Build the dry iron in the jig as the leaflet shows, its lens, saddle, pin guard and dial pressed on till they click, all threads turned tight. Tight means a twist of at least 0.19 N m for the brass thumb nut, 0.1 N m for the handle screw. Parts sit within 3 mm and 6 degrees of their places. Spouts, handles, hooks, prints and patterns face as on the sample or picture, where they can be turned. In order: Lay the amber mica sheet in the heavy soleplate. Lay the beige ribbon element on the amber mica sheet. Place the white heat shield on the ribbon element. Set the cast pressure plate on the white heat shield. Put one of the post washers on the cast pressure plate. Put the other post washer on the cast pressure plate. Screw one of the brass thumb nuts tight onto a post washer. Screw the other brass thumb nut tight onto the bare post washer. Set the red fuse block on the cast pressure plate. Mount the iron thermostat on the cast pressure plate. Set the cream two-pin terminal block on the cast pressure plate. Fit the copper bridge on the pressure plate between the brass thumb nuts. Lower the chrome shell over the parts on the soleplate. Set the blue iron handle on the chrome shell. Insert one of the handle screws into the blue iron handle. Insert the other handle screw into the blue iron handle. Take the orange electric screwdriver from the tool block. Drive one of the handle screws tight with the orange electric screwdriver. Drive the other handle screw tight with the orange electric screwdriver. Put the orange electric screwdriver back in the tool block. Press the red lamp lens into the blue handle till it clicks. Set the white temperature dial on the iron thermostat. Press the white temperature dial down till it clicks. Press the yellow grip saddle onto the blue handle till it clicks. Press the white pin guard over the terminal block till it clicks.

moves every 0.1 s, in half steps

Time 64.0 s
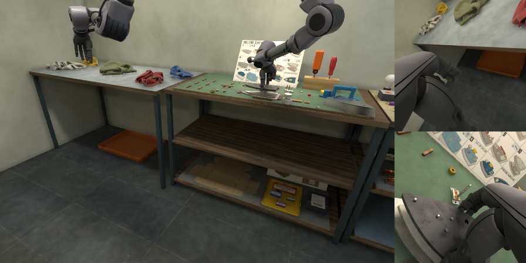C526 R593576551504600498544500590079t515501625i525593626m505596625r488543555l472540551e609497460 L363541544500600500547500412096t515512623i526395624m505394625r484394622l460398603e428501463

R500506500
R500516500
R500520500
R500520500
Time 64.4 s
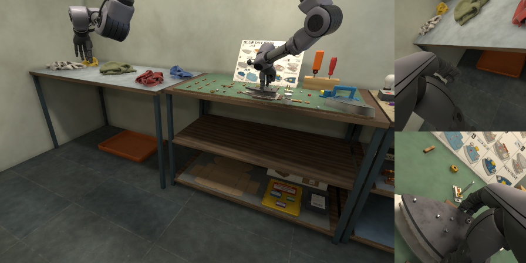C526 R593579551504600498544500590079t515501625i525593626m505596625r488543555l472540551e608498461 L363541544500600500547500412096t515512623i526395624m505394625r484394622l460398603e428501463

R499518502
R501518502t502538497i499481501m500478498
Rt500513501i500494501m500492500
Rt500499500i500501500m500501500
